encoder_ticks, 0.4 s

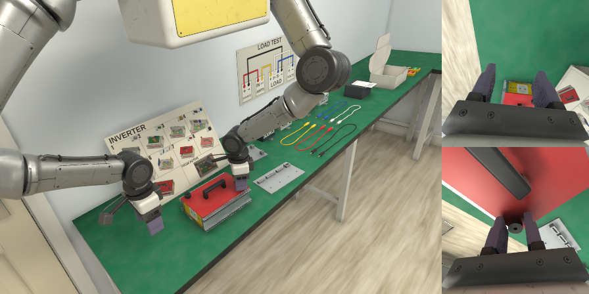R joints -50 -9 -16 98 -23 -52 145, -1 -83 83, 0 0 -100, 80 -60 0, 29. L joints -13 56 -80 119 -5 -62 -7, 8 251 158, 0 -1 -100, 100 -6 0, 60. Torso joints 683. Base. Camera -550 444 694, 66 -55 -52, -68 -72 -10
1481,1949,1868,3159,1791,1456,3703,29,1905,2683,1139,3403,1997,1342,1967,60,683,0,0,2048

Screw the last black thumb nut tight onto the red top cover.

1528,2067,1740,3160,1802,1399,3503,29,1905,2684,1139,3404,1997,1342,1967,60,682,0,0,2048
